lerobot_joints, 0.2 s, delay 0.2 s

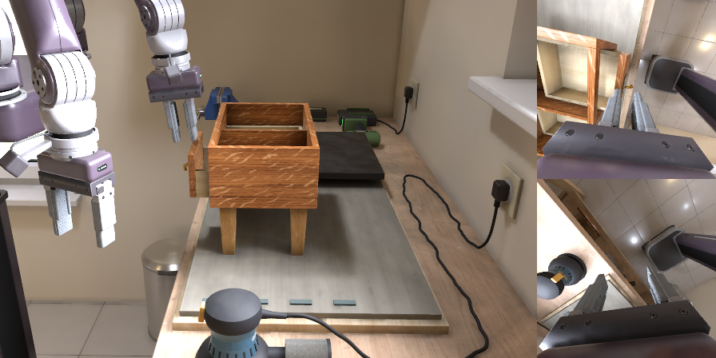R joints 45 3 59 90 -1 28 -109, 288 -420 208, -1 0 -100, -91 42 1, 70. L joints -46 27 30 78 -8 40 142, 396 -128 261, 12 0 -99, -99 0 -12, 22. Torso joints 909. Base. Camera 558 -1119 589, 0 92 -39, 100 1 1
{"right_j1.pos": 45.1, "right_j2.pos": 2.9, "right_j3.pos": 59.2, "right_j4.pos": 89.7, "right_j5.pos": -0.9, "right_j6.pos": 28.3, "right_j7.pos": -109.2, "right_grip.pos": 75, "left_j1.pos": -45.9, "left_j2.pos": 26.8, "left_j3.pos": 30.4, "left_j4.pos": 78.0, "left_j5.pos": -8.2, "left_j6.pos": 40.1, "left_j7.pos": 142.1, "left_grip.pos": 23, "t1.pos": 909.0, "forward.pos": 0.0, "left.pos": 0.0, "turn_left.pos": 0.0}

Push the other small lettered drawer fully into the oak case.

{"right_j1.pos": 45.0, "right_j2.pos": 3.1, "right_j3.pos": 59.1, "right_j4.pos": 89.6, "right_j5.pos": -1.0, "right_j6.pos": 28.3, "right_j7.pos": -109.1, "right_grip.pos": 75, "left_j1.pos": -50.5, "left_j2.pos": 22.6, "left_j3.pos": 37.2, "left_j4.pos": 82.5, "left_j5.pos": -24.3, "left_j6.pos": 30.1, "left_j7.pos": 161.0, "left_grip.pos": 23, "t1.pos": 909.0, "forward.pos": 0.0, "left.pos": 0.0, "turn_left.pos": 0.0}
